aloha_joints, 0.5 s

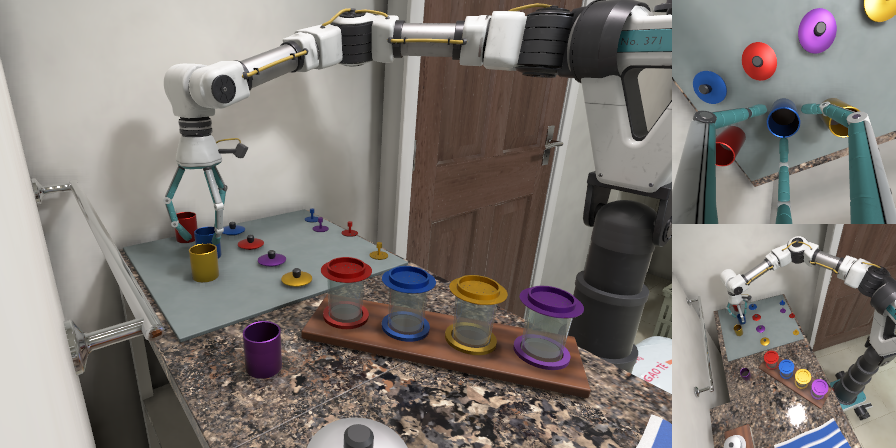R joints 97 59 -113 74 98 -75 -22, 607 -539 970, 0 0 -100, 82 57 0, 61, tips 0 -37 199, 32 18 200, -32 18 200. Torso joints 452. Base. Camera 880 296 1310, -55 -76 -35, -81 58 1
[1.695, 1.024, -1.974, 1.288, 1.711, -1.300, -0.377, 0.35, 0.000, -0.037, 0.199, 0.032, 0.018, 0.200, -0.032, 0.018, 0.200, 0.452, 0.000, 0.000, 0.000]

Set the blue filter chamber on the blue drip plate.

[1.695, 1.024, -1.974, 1.289, 1.711, -1.299, -0.376, 0.27, 0.000, -0.029, 0.199, 0.025, 0.014, 0.200, -0.025, 0.014, 0.200, 0.452, 0.000, 0.000, 0.000]
